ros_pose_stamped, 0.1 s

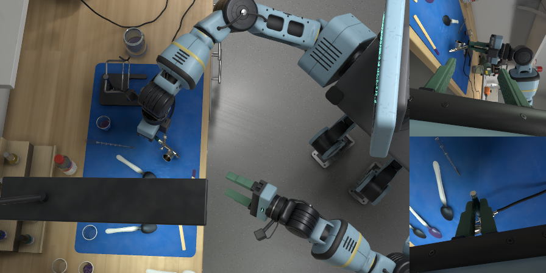R 657 -444 75, 22 -2 -98, -91 -37 -20, 10. L 605 -169 145, 31 -94 -15, -26 -24 94, 70. Camera 821 30 1484, -18 -25 -95, -74 68 -3
right_pose: {position: {x: 0.6567, y: -0.4441, z: 0.0746}, orientation: {x: -0.821, y: 0.560, z: -0.095, w: 0.054}}
right_gripper: {position: 0.0099}
left_pose: {position: {x: 0.6048, y: -0.1690, z: 0.1452}, orientation: {x: 0.759, y: -0.002, z: 0.204, w: 0.618}}
left_gripper: {position: 0.0701}

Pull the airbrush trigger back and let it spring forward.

right_pose: {position: {x: 0.6619, y: -0.4699, z: 0.0675}, orientation: {x: -0.742, y: 0.665, z: -0.074, w: 0.040}}
right_gripper: {position: 0.0002}
left_pose: {position: {x: 0.6046, y: -0.1692, z: 0.1454}, orientation: {x: 0.759, y: -0.003, z: 0.204, w: 0.618}}
